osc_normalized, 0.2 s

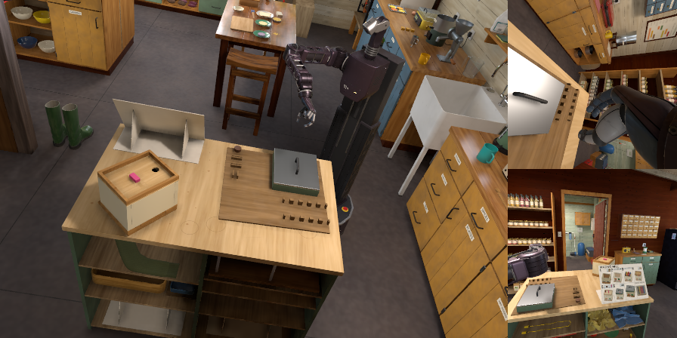R 598 57 302, 61 8 -79, -17 98 -3, 30, tips 13 18 105, 20 61 105, 6 61 105, -8 33 56, -18 33 50. Base. Camera 1954 886 1327, -60 -46 -65, -71 68 17

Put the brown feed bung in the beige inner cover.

[0.003, -0.002, -0.001, 0.000, 0.000, 0.000, 0.25, 0.000, 0.000, 0.000, 0.000, 0.000, 0.000, 0.000, 0.000, 0.000, 0.000, 0.000, 0.000, 0.000, 0.000, 0.000, 0.165, -0.315, 0.157]
